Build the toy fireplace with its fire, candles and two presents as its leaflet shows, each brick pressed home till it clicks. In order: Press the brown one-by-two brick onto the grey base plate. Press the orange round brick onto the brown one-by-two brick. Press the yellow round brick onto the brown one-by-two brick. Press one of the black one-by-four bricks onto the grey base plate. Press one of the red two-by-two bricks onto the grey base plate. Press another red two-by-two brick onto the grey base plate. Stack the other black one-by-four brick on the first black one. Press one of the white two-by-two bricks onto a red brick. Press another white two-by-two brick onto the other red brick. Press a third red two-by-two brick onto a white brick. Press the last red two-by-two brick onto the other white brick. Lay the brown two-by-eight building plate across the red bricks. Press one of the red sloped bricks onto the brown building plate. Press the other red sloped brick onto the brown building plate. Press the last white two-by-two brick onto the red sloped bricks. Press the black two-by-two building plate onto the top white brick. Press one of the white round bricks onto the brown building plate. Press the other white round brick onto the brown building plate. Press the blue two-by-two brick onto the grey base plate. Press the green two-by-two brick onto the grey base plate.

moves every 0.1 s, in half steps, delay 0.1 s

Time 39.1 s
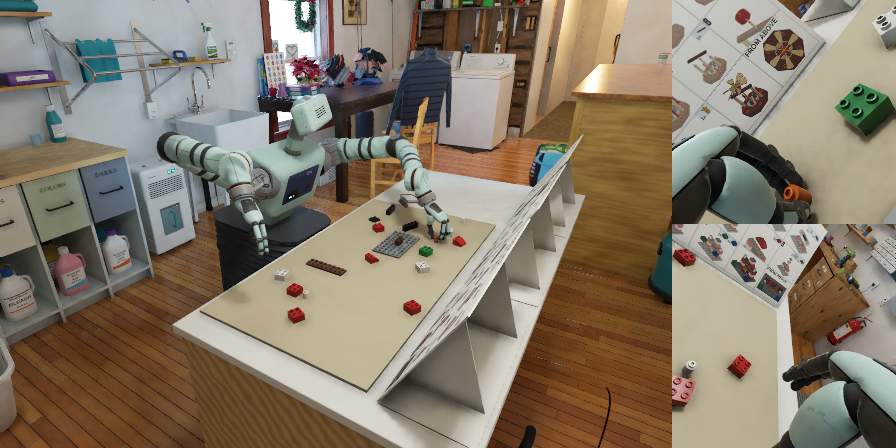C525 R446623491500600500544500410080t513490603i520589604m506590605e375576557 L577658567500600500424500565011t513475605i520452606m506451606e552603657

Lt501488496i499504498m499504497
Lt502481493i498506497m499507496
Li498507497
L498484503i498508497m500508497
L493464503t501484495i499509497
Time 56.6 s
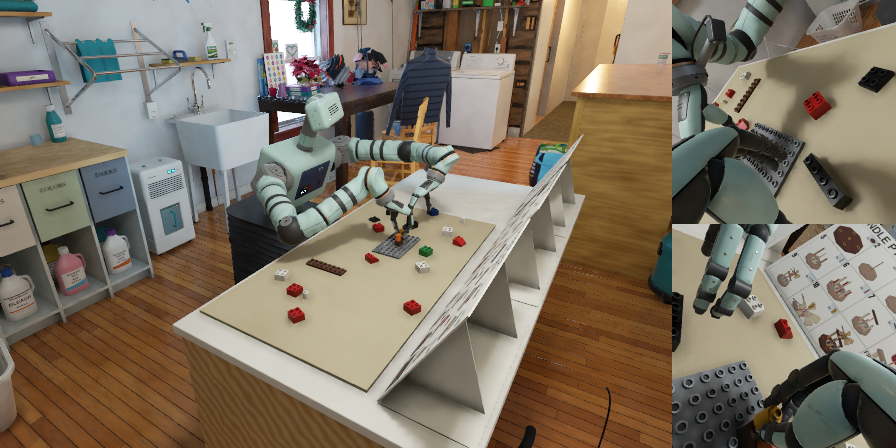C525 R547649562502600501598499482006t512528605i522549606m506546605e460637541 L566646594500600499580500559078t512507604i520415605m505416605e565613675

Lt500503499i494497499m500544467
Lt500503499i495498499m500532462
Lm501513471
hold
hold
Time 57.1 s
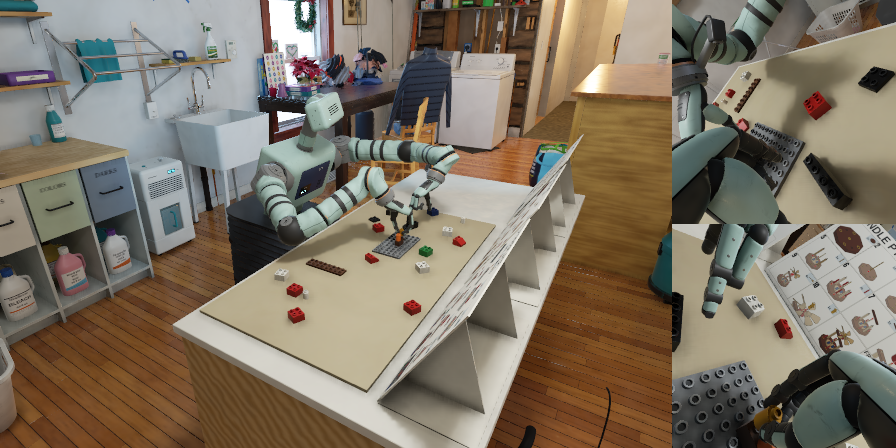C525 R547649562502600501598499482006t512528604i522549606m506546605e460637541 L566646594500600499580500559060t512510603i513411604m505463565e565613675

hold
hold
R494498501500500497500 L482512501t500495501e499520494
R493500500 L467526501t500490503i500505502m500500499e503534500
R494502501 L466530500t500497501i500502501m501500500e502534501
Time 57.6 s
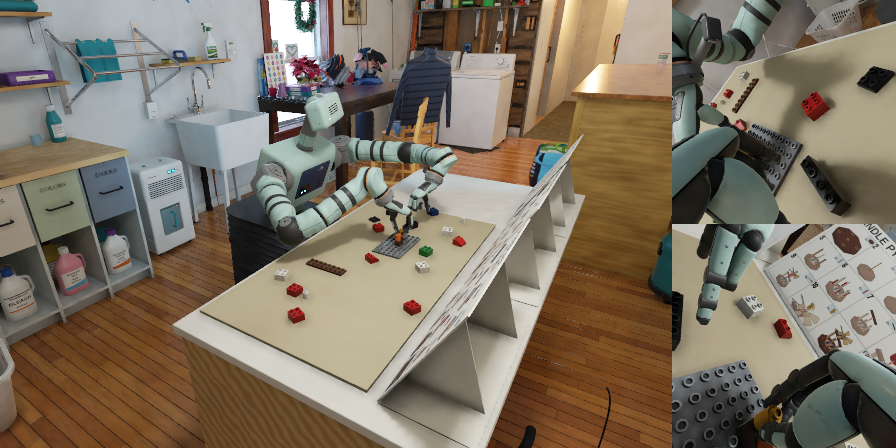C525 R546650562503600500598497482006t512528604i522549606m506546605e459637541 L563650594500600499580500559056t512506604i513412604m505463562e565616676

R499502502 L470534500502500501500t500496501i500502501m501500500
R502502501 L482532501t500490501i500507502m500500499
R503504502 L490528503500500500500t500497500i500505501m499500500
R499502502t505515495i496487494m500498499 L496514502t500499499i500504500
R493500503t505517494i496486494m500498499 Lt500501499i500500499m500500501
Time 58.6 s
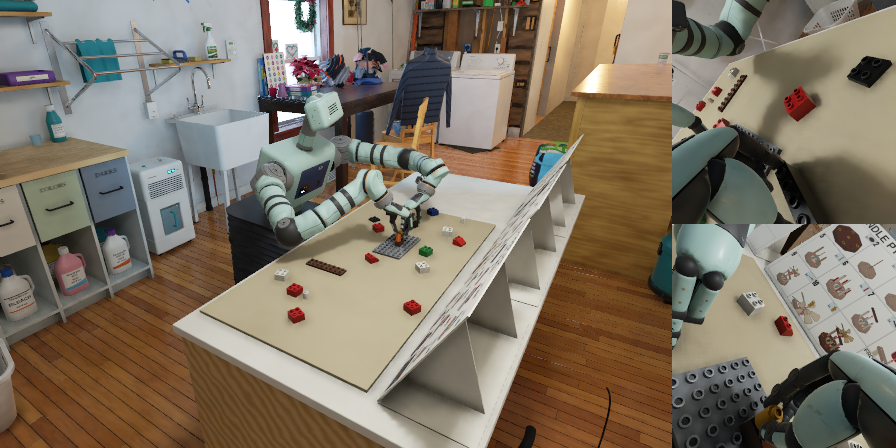C525 R546651561503600501598497482005t512529604i522549606m505545604e459638541 L559658594500600500580500559042t512497605i513421607m505463563e566622676

R498504503 Lt501483499i500515501m500500497
R496508505 Li501516501
R498512503 Li501516501m500500497
R498512503 Lt500483499
Lm500500497
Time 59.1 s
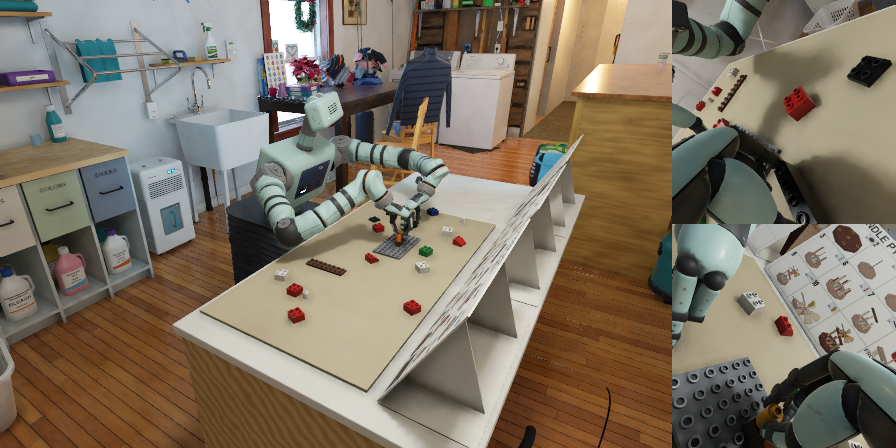C525 R546651562503600500598497482005t512529604i522549606m505545604e459639541 L559658594500600500580500559039t513495605i513424607m505463558e566622676

Lt501483499
hold
Lm500500498
R498506503
R498502503
Lm500500498
hold
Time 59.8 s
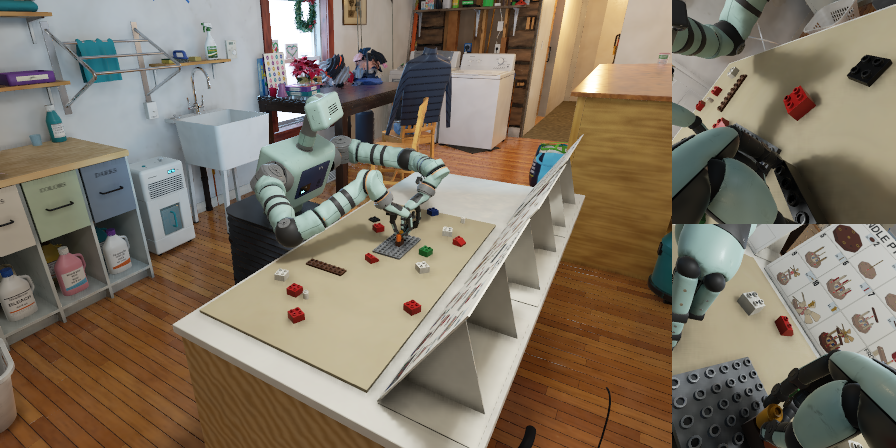C525 R546651562503600500598497482005t512529604i522549606m505545604e459638541 L559658594500600500580500559038t512495605i513423607m505463555e566622676

hold
R498500503 Lm500499499
R499496502503500500500t506519493i495483493m501497499
R497492498514500498500
R497490493524500495500
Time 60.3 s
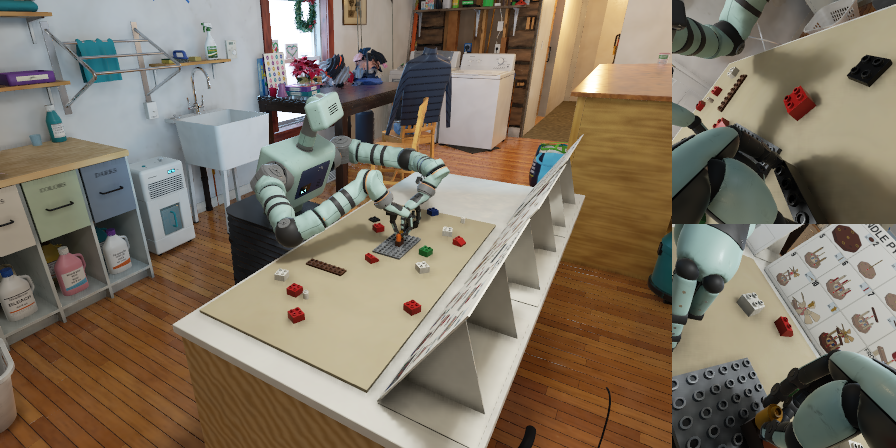C525 R546651561504600505598497482004t512530604i524549606m506545605e458639540 L559658594500600500580500559039t512495605i513423607m505462553e566622676

R498490496518500496500
hold
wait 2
R499498502
hold
R499500502
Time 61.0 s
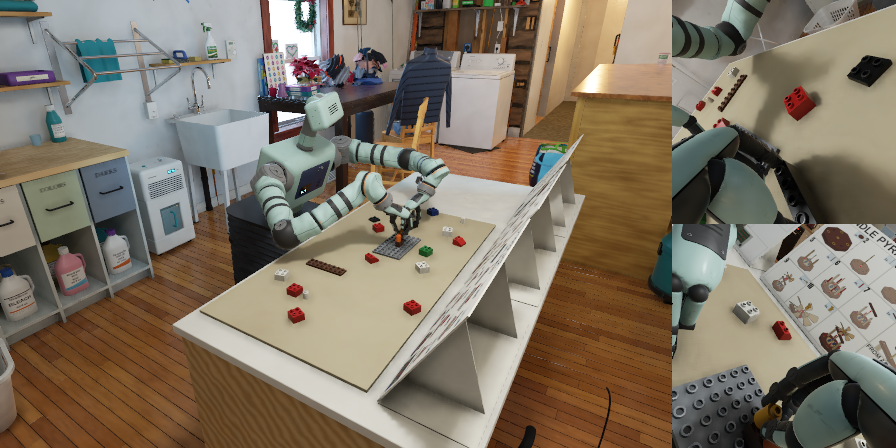C525 R546650561505599513598497481004t512530604i524549606m506545605e457639540 L559658594500600500580500559039t512495605i513423607m505462553e566622676

Rt507518493i492483492
R498498503
Rt507518493i495483493m500498499
Rt500513495i503487496m500504502
Rt496513496
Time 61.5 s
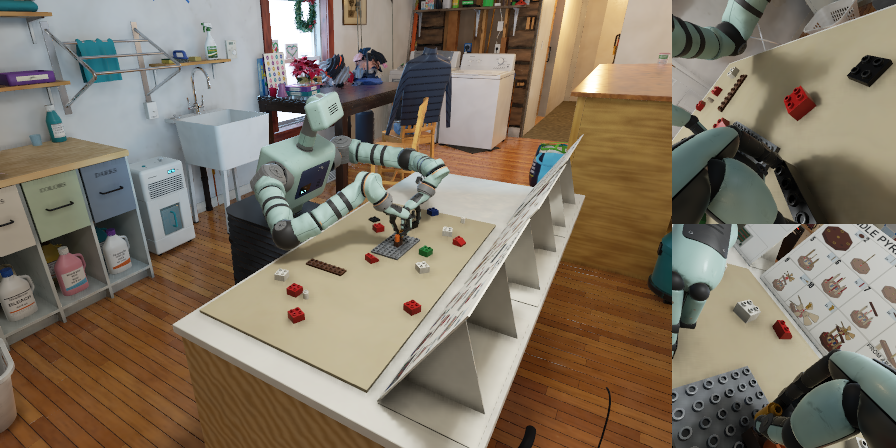C525 R546650561505599513598497481005t519530604i517552607m505542603e456640540 L559658594500600500580500559039t512495605i513423607m505462553e566622676

R499496502501500498500i501484495
R494498498501500496500i498483494m500501500
R488500496499500494500m500498499
R490500497499500494500
Rt504515495
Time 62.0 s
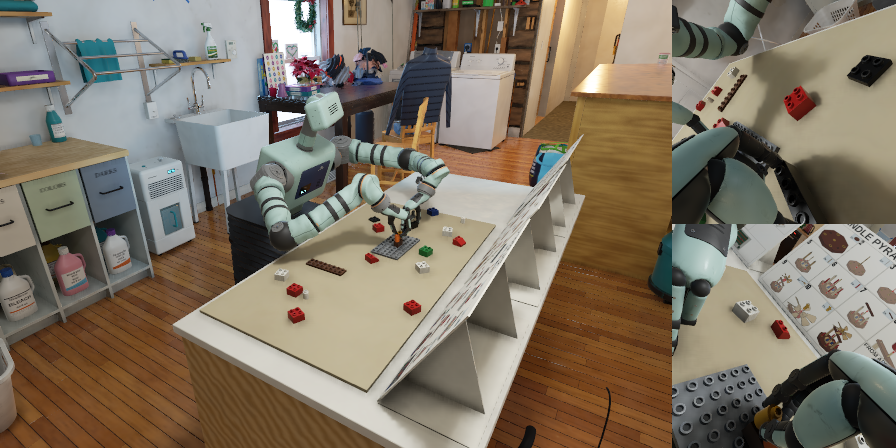C525 R544651560509599513598493481006t512529605i521550607m505545605e453641540 L559658594500600500580500559039t512495605i513423607m505462553e566622676

R500500503
R502504504t504516494i496485494
R498504503t504517494i496484494
R494504501t503519493i496483493m500498499
R497504498m500497499
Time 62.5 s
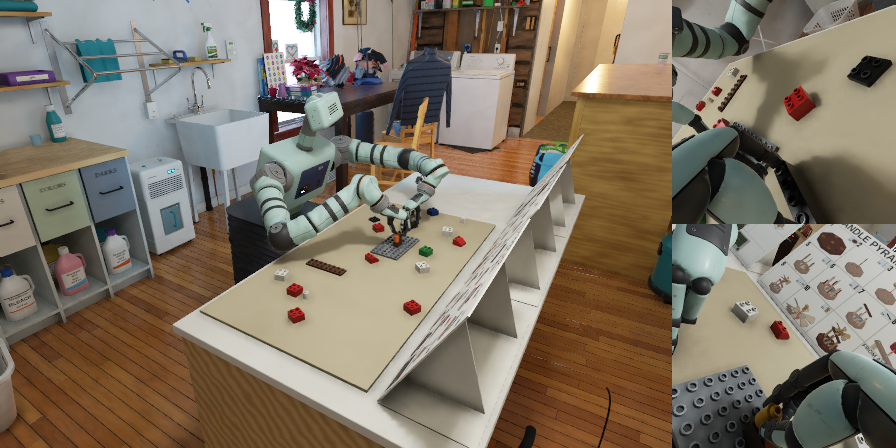C525 R544651560510599513598493481005t513530605i521551607m505545605e453642540 L559658594500600500580500559039t512495605i513423607m505462553e566622676

R498504496t503518493i496484493
R501504496
R504504498 Lt503484499i500515500
R502506501
R498506503
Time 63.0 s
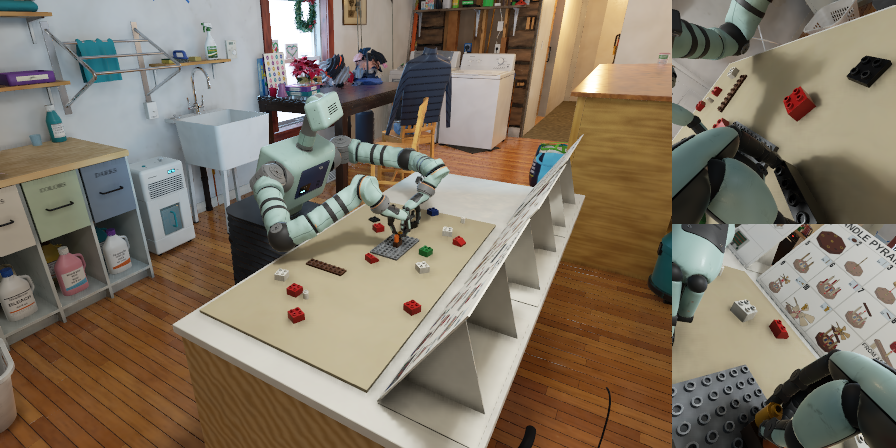C525 R545651560510599513598493481005t514530604i519552606m505544604e453642540 L559658594500600500580500559039t514495605i513424607m505462553e566622676

R496510505t501517493m500499500e504516505
R498514503 Lt500483499
R498514503
Rt500517493i498484495m500494497
hold
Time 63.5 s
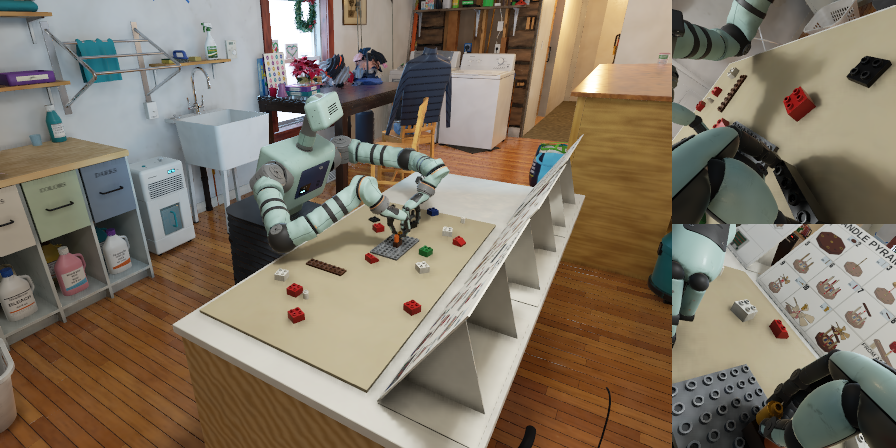C525 R544652560510599513598492481005t514531604i520552607m505544604e453643540 L559658594500600500580500559039t514494605i512424607m505462553e566622676

R499514504 Lt499484499
hold
hold
R498508503
R499504502
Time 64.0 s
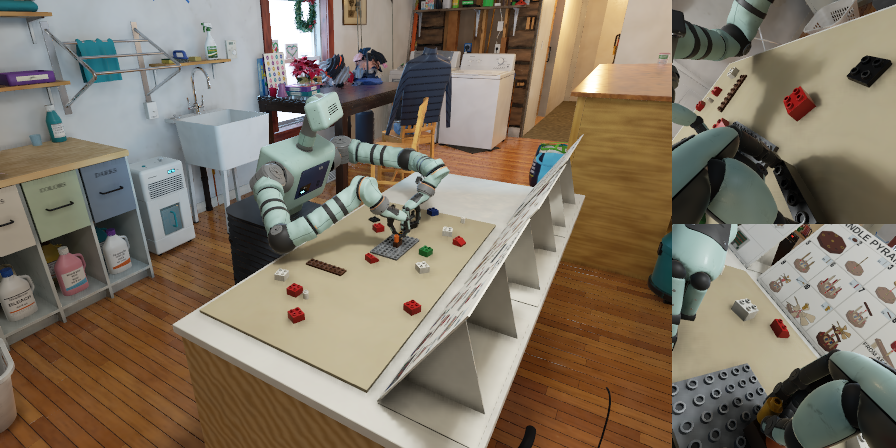C525 R544652560510599513598493481003t515533603i521554607m506543603e453643540 L559658594500600500580500559039t513494605i512423607m505462553e566622676

R500502503
R498502503
R498502503
Rt501514495i496481494
hold
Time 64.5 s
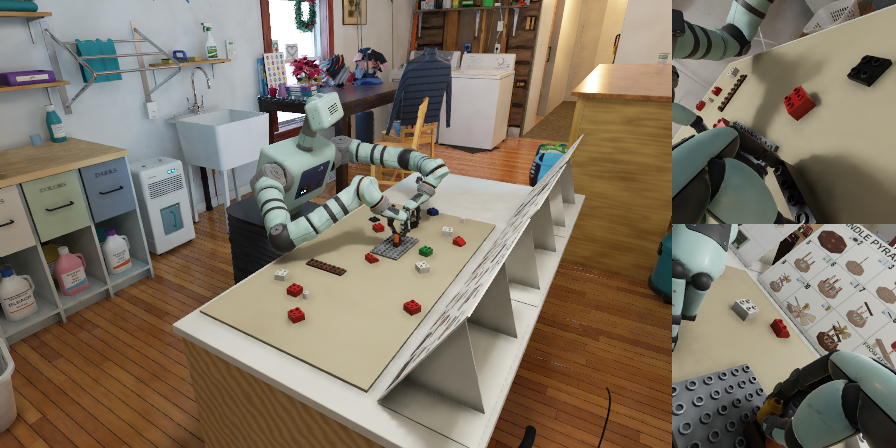C525 R545652560510599513598493481003t514533603i521554607m506542603e453643540 L559658594500600500580500559039t513494605i512423607m505462553e566622676

hold
R498500503
R498498503
R496496499507498493500i497481493m499497499
R489494495518496479500
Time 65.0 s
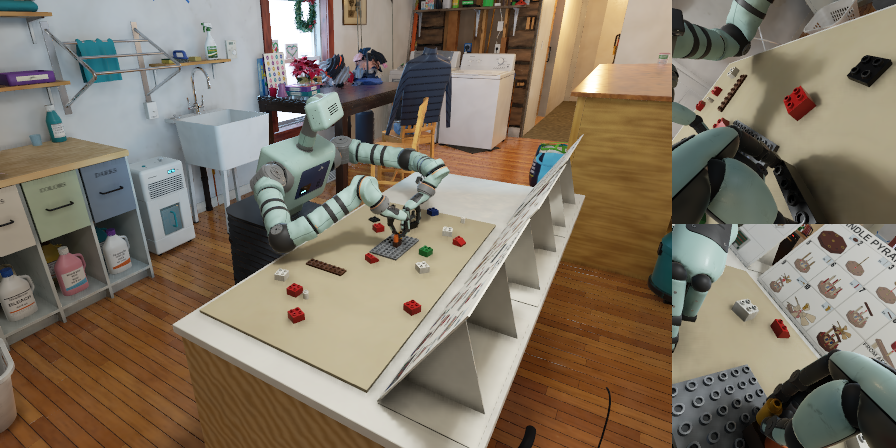C525 R544651560511598515598491482002t514532604i520553608m505541603e452644540 L559658594500600500580500559039t513494605i512423607m505462553e566622676

R486494495518498479500
R490496497508500489500t503516494i497483494m500501500
R500496500500500500500
hold
R499496502t505516494m500499500
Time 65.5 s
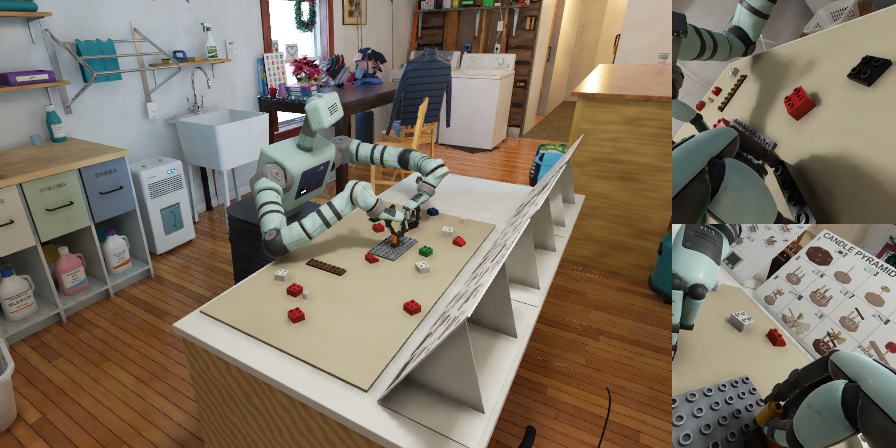C525 R543651559518596521597486482002t511532604i522552607m505541603e449647540 L559658594500600500580500559039t513494605i512423607m505462553e566622676

hold
hold
Rt507516493i495483493e501496498
Re488464486
Re478432476
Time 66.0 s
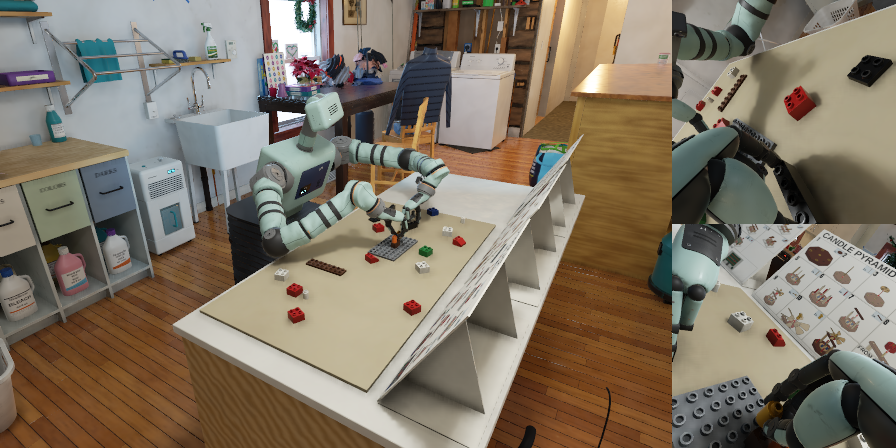C525 R544651559518596521597486482002t512532604i521552607m505541603e447643538 L559658594500600500580500559039t513494605i512423607m505462553e566622676

R498496503e476420478
Re482422484
Re487426491 Lt499484499i502516501
Re494430495
Re496434499
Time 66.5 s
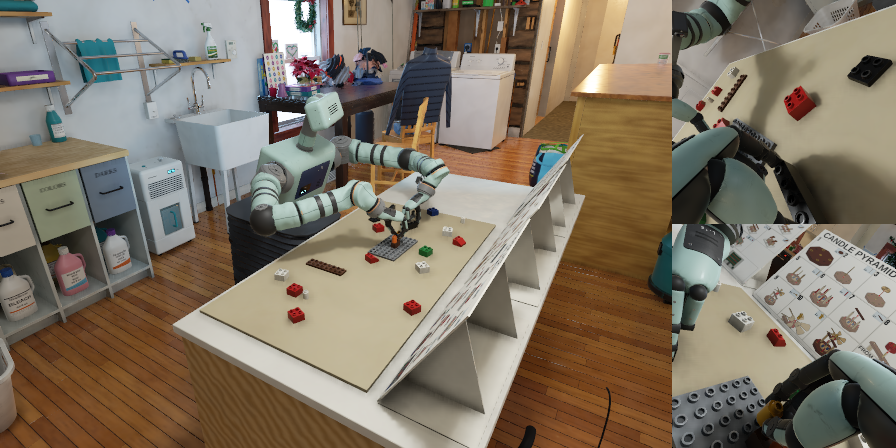C525 R543651559518596521597485482002t512532603i521553607m505541603e442621534 L559658594500600500580500559039t511494605i514423607m505462553e566622676

Re500438503
Rt507516494e505440506
Re509444509
R499496502e507458507 Lt503484499
Re505482504
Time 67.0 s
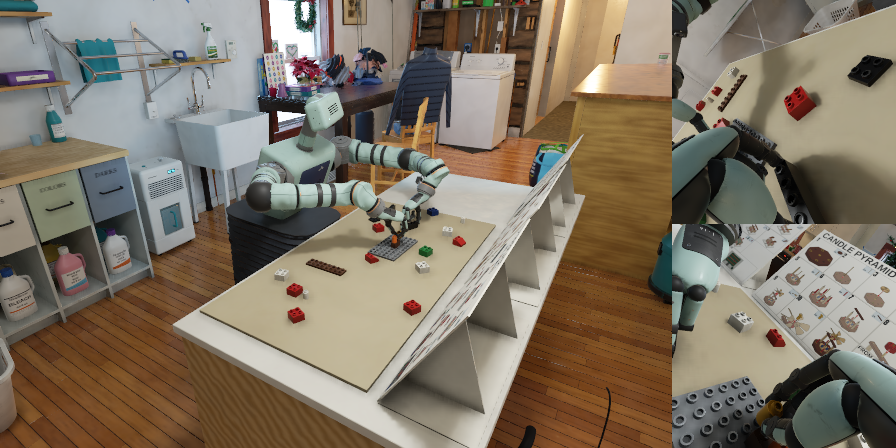C525 R543651559518596521597485482002t513532604i521553607m505540603e441605536 L559658594500600500580500559039t511494605i514423607m505462553e566622676

hold
Rt506517493i496481493m500501500
hold
R498496503
R494480505500498500500
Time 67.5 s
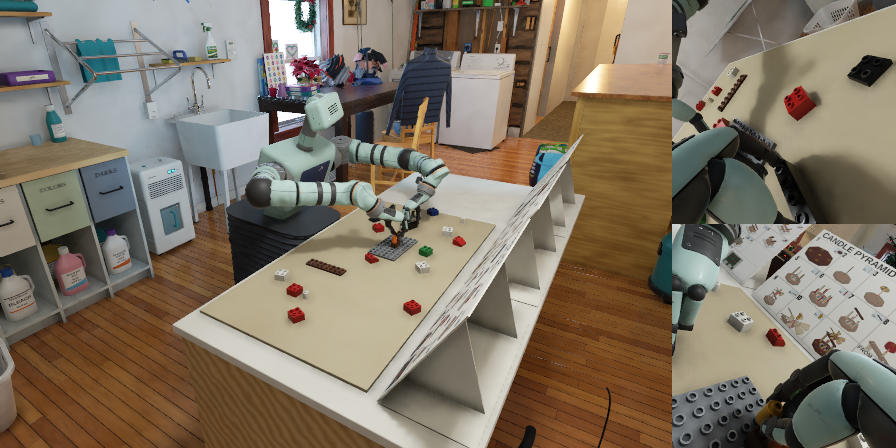C525 R543651559518596521597485482002t514532604i520553607m505541602e441604536 L559658594500600500580500559039t512494605i514423607m505462553e566622676

R487464511500496500500
R461478526497480500500
R434506543496460502500i498481493m500498499
R421520551495448504500
R416526555495446504500
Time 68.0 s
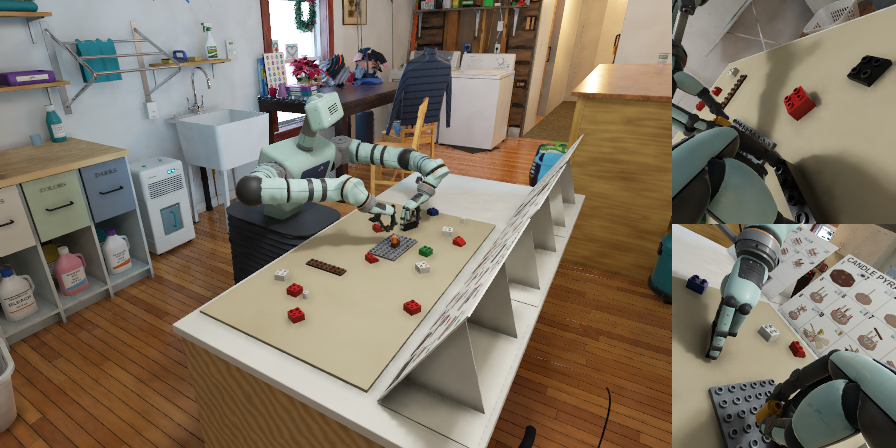C525 R530649567512597522599486509002t515532604i523552607m505540602e431603536 L559658594500600500580500559039t512494605i514423607m505462553e566622676

R420526553495448504500
R428526549495452504500i493481493
R450528535498468503500 Lt503484499i499516500
R475528517500486503500
R493522507t506517493i498481493
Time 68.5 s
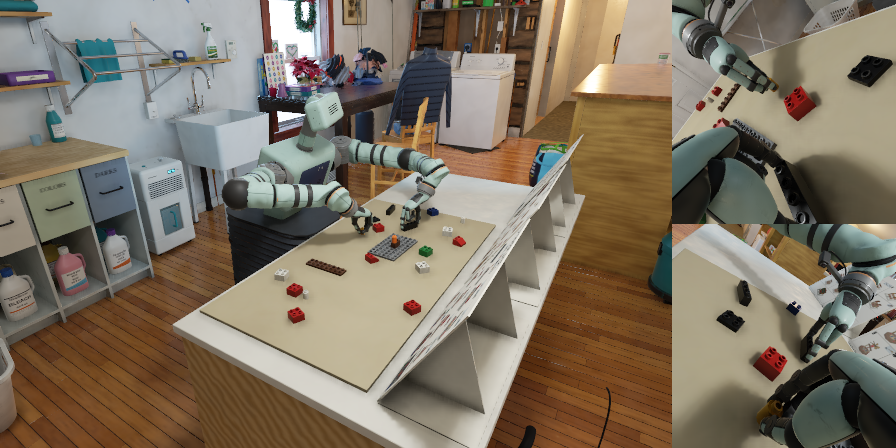C525 R515657577503598521590489541002t516532604i517554607m505539601e424606536 L559658594500600500580500559039t514494605i513424607m505462553e566622676

R496510505502498501500
R498502503t502517493
Lt500484499i501515501
hold
hold
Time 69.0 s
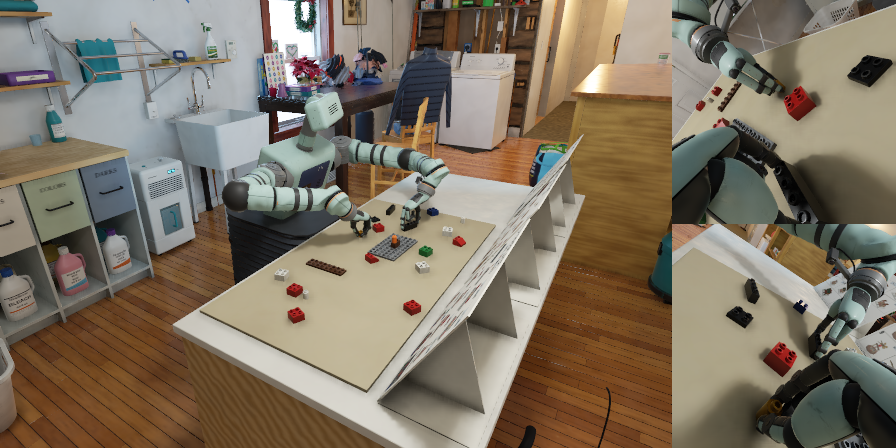C525 R514659578502598522590489542002t518531604i518553607m505539601e424606536 L559658594500600500580500559039t514494605i512423607m505462553e566622676

Rt500510496i500489497
Rt500502500i500498500 Lt499484499
Rt500499500i499501500m500501500
Rt500499500i499501500m500502500
Rt500498499i499501499m500503500
